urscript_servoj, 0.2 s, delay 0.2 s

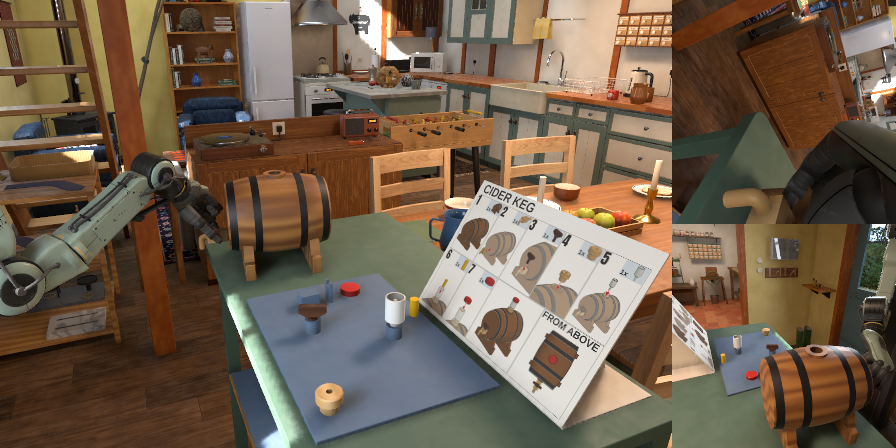R joints -29 3 115 10 -70 -60, 547 285 96, 55 -11 -83, 21 98 1, 25, tips 20 26 148, 20 87 150, 8 53 89, -13 49 80. Torso joints 748. Camera 316 -917 569, 40 84 -36, 90 -43 -1
servoj([-0.5124, 0.0550, 2.0042, 0.1725, -1.2171, -1.0419])
rq_move(200)
set_thumb([0.020, 0.026, 0.148])
set_index([0.020, 0.087, 0.150])
set_middle([0.008, 0.053, 0.089])
set_ring([-0.013, 0.049, 0.080])
set_torso([0.748])

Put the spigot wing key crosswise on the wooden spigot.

servoj([-0.5517, 0.0003, 2.2103, 0.0748, -1.3092, -0.9143])
rq_move(175)
set_thumb([0.020, 0.017, 0.148])
set_index([0.020, 0.095, 0.149])
set_middle([0.008, 0.052, 0.089])
